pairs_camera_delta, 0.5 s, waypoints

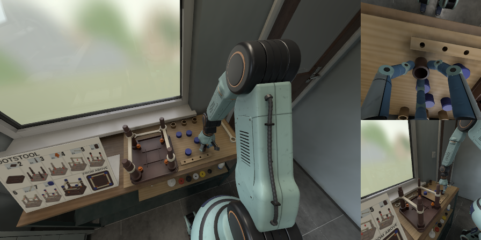R 150 167 774, 1 67 74, -100 -4 5, 33, tips 0 -24 147, 21 12 147, -23 13 147. Base. Camera 743, 0 -66 -75

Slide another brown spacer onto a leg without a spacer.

position x=-1 y=-12 z=-13 grip=-18 thumb thumb_x=+0 thumb_y=+15 thumb_z=-7 index index_x=-20 index_y=-12 index_z=-11 middle middle_x=+20 middle_y=-11 middle_z=-10 | base forward=+0 left=+0 turn_left=+0.0
